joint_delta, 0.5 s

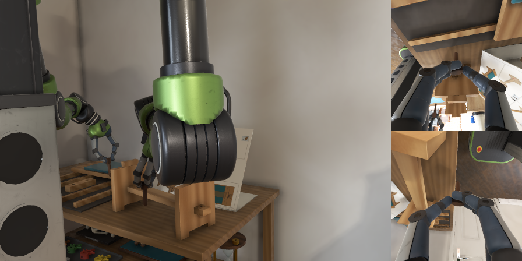R joints -48 -17 117 -17 -54 -129, 334 73 908, 1 37 -93, -99 -15 -7, 9, tips 0 -17 145, 12 -1 143, -12 19 147. L joints 39 17 78 45 -81 130, 529 444 897, 0 -31 -95, 96 -25 8, 10, tips 0 18 145, 12 0 143, -12 -17 147. Torso joints 717. Base. Camera -331 -521 1169, 83 54 -14, 54 -84 -2

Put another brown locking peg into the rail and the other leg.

R498502498498498502491t500508498i500500500m500487496 L501502495501500498490t500495498i500501500m500508498 B494461500
